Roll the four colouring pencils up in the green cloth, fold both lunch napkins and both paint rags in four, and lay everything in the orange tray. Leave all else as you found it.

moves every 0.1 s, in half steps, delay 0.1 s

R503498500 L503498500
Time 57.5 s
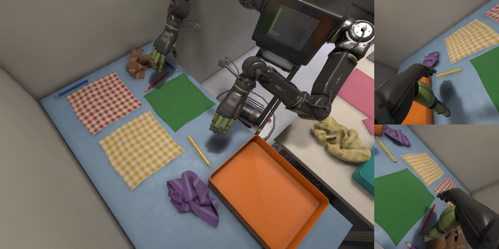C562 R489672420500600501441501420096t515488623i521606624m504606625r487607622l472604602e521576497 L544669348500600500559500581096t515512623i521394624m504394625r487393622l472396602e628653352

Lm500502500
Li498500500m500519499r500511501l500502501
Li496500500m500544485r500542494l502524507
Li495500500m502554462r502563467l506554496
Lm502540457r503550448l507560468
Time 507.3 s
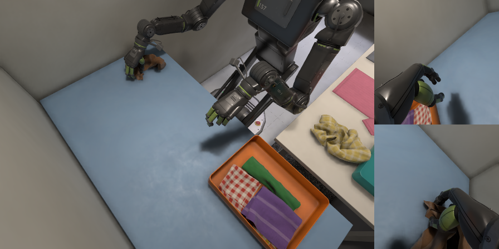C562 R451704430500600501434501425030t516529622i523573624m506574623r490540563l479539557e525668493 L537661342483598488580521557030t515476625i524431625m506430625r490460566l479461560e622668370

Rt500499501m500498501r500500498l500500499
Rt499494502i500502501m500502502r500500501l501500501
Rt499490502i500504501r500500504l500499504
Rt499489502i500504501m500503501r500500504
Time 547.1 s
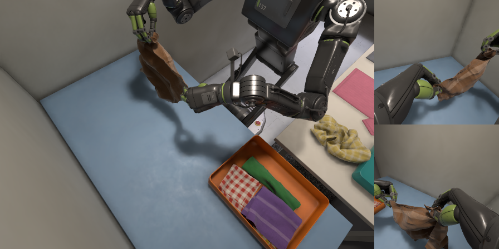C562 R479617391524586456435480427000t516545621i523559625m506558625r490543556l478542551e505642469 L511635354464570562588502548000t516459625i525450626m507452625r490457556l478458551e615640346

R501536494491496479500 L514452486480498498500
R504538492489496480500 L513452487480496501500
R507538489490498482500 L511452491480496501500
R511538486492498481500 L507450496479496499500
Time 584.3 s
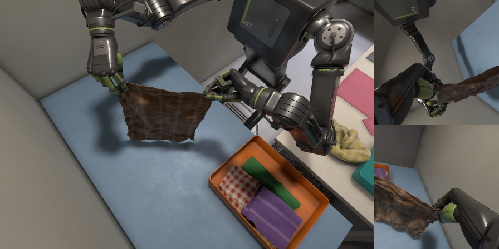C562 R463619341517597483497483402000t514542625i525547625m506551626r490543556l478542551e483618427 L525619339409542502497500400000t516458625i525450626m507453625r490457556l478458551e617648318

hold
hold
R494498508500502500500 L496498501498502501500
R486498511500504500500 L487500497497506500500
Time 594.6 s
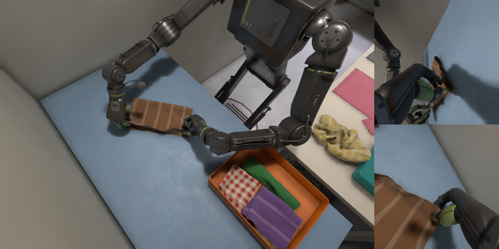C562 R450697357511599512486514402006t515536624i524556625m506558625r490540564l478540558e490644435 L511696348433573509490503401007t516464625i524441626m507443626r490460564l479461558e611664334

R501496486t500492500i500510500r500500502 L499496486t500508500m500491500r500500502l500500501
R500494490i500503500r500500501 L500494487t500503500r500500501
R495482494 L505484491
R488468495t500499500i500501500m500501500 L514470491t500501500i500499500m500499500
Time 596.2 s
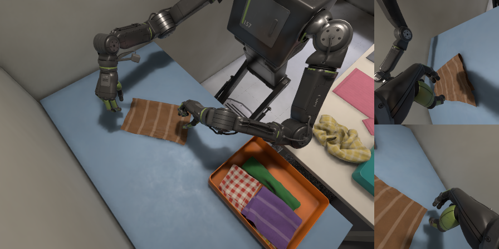C562 R445672364509600500480501402030t515524624i524569625m506570625r490540566l479539559e485644446 L508676350446584491523504403043t515482624i523424625m507424626r490460566l479461560e608659329

R501480530497508503500 L489486514507476489500
R500486526497508503500 L490488510508476491500
R500488526497508503500 L490490510508476491500
R502486527498508504500 L490492510508476491500
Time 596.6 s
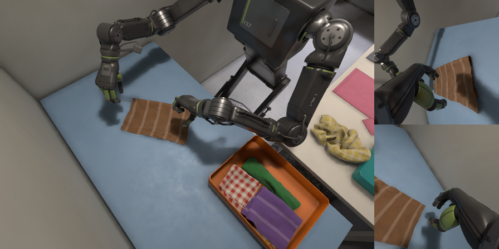C562 R445668371506600496475498403030t515524624i524569625m506570625r490540566l479539559e485646454 L505673352455588486541506409063t515492624i523414625m507414625r490460566l479461560e603659330

R499484534498510504500 L490492510508476491500
R499482537497510503500 L490490510508478491500
R499484540497508503500 L489490512508478491500
R500482538498508504500 L489492512508476491500
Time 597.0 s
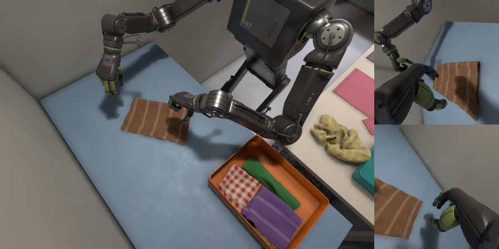C562 R444665378503600493468495405030t515524624i524569625m506570625r490540566l479539559e485648461 L503672354465592485557508418063t515492624i523414625m507414625r490460566l479461560e599659332

R500482538498510504500 L489494509506476492500
R500484538498510501500 L489494509506476492500e477504519
R500482538498508501500 L488492510508476491500
R500482538498508504500 L488492510508476491500
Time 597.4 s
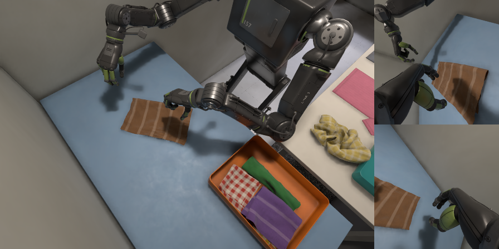C562 R443661387500600492461493408030t515524624i524569625m506570625r490540566l479539559e486649469 L500671357474595485572508431063t515492624i523414625m507414625r490460566l479461560e595660335

R499482540498508504500 L489494509508476491500
R500482538497508503500 L490494510508476491500e478492505
R500482538497510503500 L490492510508476491500e479484494
R500482538498510504500 L489492509508476491500e480478488
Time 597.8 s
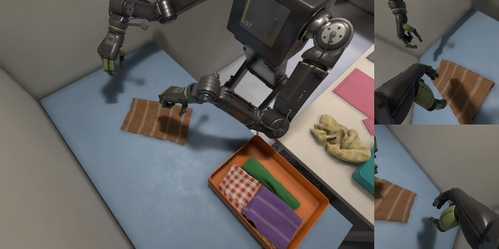C562 R443658395497599490456489411030t515524624i524569625m506570625r490540566l479539559e487649477 L497670359484598487584506446063t515492624i523414625m507414625r490460566l479461560e590659338

R500484538498508504500 L489494509508478491500e479476486
R499482537498508504500 L489492509508478491500e480476488
R501484530498508501500 L491494508506480492500e482480491
R502488524498506501500 L494494505505484496500e486484493
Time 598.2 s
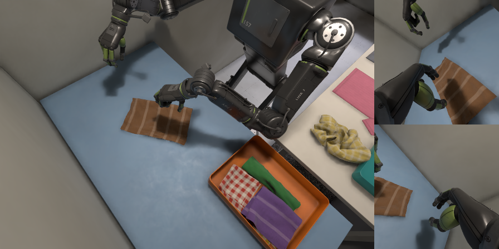C562 R442654403493599488450487414030t515524624i524569625m506570625r490540566l479539559e488649484 L495669361493599491592503462063t515492624i523414625m507414625r490460566l479461560e585654335

L500496503503492497500
R503496503
hold
hold
hold
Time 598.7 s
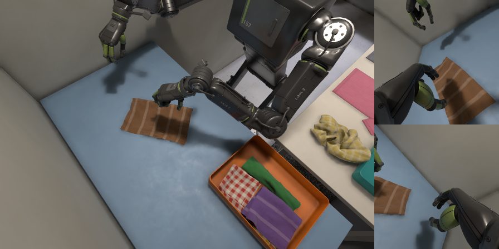C562 R442654406493599488448486416030t515524624i524569625m506570625r490540566l479539559e489649487 L494669362496600493594501467063t515492624i523414625m507414625r490460566l479461560e583652334

hold
hold
R503498497 L503498497
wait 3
R514502489500498500500t500493500i500507500m500507500 L513494487
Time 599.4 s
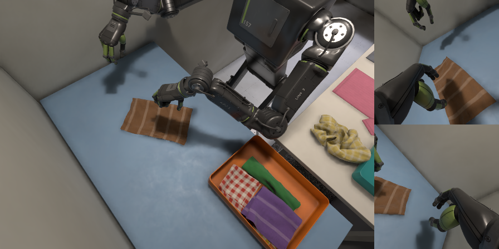C562 R442654405493599488448486416030t515524624i524569625m506570625r490540566l479539559e489649487 L494669362496600493594502466063t515492624i523414625m507414625r490460566l479461560e584652334

R527506476503496500500 L525490474503502500500
R541512459504492499500 L538486458505506503500
R552518450504490499500 L547482446507508502500
R555520447504488499500 L551482443507508502500
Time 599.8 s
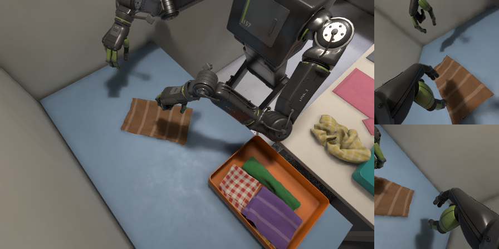C562 R446656401494599489451488414043t515518624i524576625m506576625r490540566l479539559e489650484 L498667356495600494593503465063t515492624i523414625m507414625r490460566l479461560e589652331

R555520447503488497500 L552482444507506502500
R553520448503490497500 L548482448507506502500
R553520448503490497500 L545482450507506502500
R552520447503490497500 L540484454506506501500
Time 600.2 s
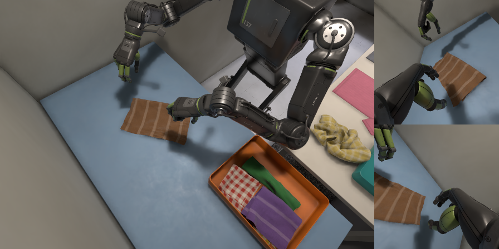C562 R458661389496600492458491409044t515518624i524576625m506576625r490540566l479539559e490654476 L509663344493600500591507460063t515492624i523414625m507414625r490460566l479461560e600651324

R552522447504490499500 L537486457506506501500
R549524447503490500500 L534488462504504502500
R548526445503492500500 L529490466501504502500
R549526447502494499500 L527492470
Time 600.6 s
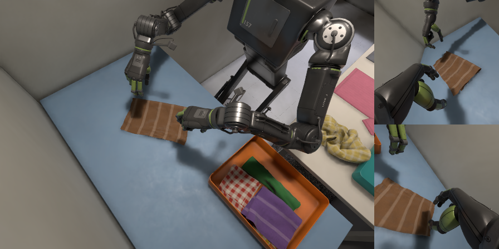C562 R469666377498600495466494406044t515518624i524576625m506576625r490540566l479539559e492656466 L517660334491600504590510457063t515492624i523414625m507414625r490460566l479461560e608649320

R548526448502492499500 L524492473501502502500
R547526446503492500500 L523492474501502502500
R547526446503494500500 L523492474501502502500
R548526448502494499500 L523492474501502502500
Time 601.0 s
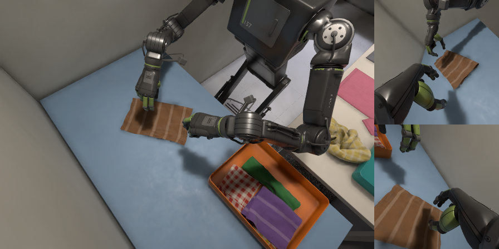C562 R480673365499600497471497404044t515518624i524576625m506577625r490540566l479539559e495659456 L522659328490599505589511455063t515492624i523414625m507414625r490460566l479461560e613647318

R548526448502492499500 L524492475
R548526448503492500500 L522492477498504501500
R548526448503494500500 L521492478500504503500
R547526446503492497500e509488457 L519492476501502502500
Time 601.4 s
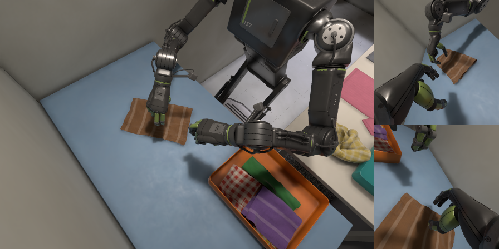C562 R490679352499600499476499403044t515518624i524576625m506577625r490540566l479539559e500660446 L527658322489599506587512453063t515492624i523414625m507414625r490460566l479461560e618646317

R545526450503490497500e503482459 L521492478501504502500
R533522465e509492470 L518494480
R526520478500498500500 L514494486
R521518488500498500500 L512494490
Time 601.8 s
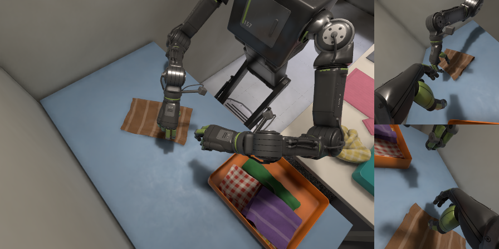C562 R499685342500600502482502402044t515518624i524576625m506577625r490540566l479539559e502658437 L531657316488599507586514451063t515492624i523414625m507414625r490460566l479461560e621644316

R519520492500498500500 L512494490
R516524495500498500500 L511498491
R517526496500498500500 L508498491
R517526499500498500500 L508498494
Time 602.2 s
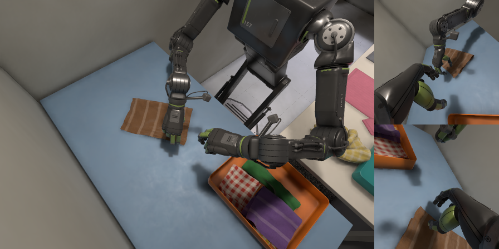C562 R504690339500600502483502401044t515518624i524576625m506577625r490540566l479539559e505660435 L534656313488599507586514451063t515492624i523414625m507414625r490460566l479461560e623644316

R514526499500498500500 L508496494
R511520501500498500500 L507496496
R510514502500498500500 L506496498
L503498500
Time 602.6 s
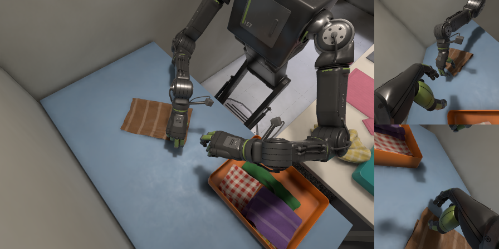C562 R507696338500600503485503401044t515518624i524576625m506577625r490540566l479539559e507661435 L535656311488599507586514451063t515492624i523414625m507414625r490460566l479461560e624643315

R501500502
hold
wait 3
L498496504
R498498504
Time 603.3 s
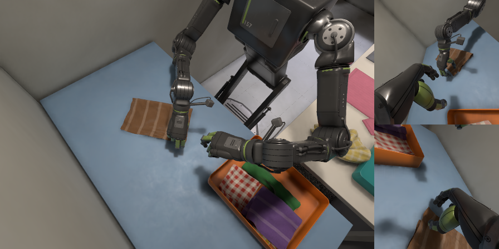C562 R507697338500600503485503401044t515518624i524576625m506577625r490540566l479539559e508662435 L536656311488599507586514451063t515492624i523414625m507414625r490460566l479461560e625643315

hold
hold
hold
R501504504t500503500i500499500m500499500
R501512507t500509499i500496500m500496500r500500498l500500499
